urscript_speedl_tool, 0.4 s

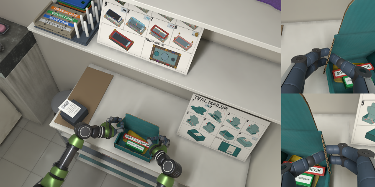R 162 1247 451, 16 57 80, 98 0 -20, 0, tips 0 -12 128, 12 3 129, -12 7 130. L -51 1241 531, 51 57 65, 79 0 -62, 0, tips 0 10 143, 12 -4 145, -12 -9 145. Base. Camera 1407, 4 87 50, 100 -5 0

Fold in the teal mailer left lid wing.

speedl(in_tool([-0.024, -0.033, -0.016, -0.33, 0.05, 0.23]), a=5) # right
rq_move(255) # right
set_thumb([0.000, 0.000, 0.000]) # right
set_index([0.000, 0.004, 0.001]) # right
set_middle([0.000, 0.000, 0.000]) # right
speedl(in_tool([-0.023, 0.044, -0.015, 0.38, 0.06, -0.26]), a=5) # left
rq_move(255) # left
set_thumb([0.000, 0.003, 0.002]) # left
set_index([0.000, 0.000, 0.000]) # left
set_middle([0.000, -0.007, 0.002]) # left
set_base([0.000, 0.000, 0.000])
